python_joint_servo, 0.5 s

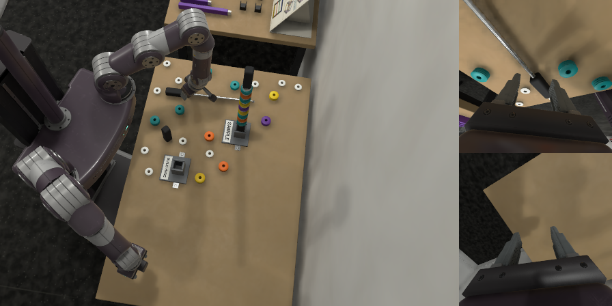R joints 21 25 24 108 0 23 -21, 387 -312 162, 0 0 -100, 0 100 0, 60. L joints 38 59 -6 130 110 -18 8, 234 402 63, -30 13 -94, -42 -91 1, 60. Torso joints 676. Base. Camera 682 -371 1568, -12 36 -93, 92 40 4
right.servo_j([0.363, 0.436, 0.418, 1.878, -0.001, 0.410, -0.362])
right.gripper.move(0.060)
left.servo_j([0.655, 1.038, -0.111, 2.276, 1.923, -0.307, 0.141])
left.gripper.move(0.060)
torso.move(0.676)
base.move(0.000, 0.000, 0.000)

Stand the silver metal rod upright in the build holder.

right.servo_j([0.363, 0.437, 0.418, 1.878, -0.002, 0.410, -0.362])
left.servo_j([0.738, 1.057, -0.142, 2.233, 2.303, -0.400, 0.030])
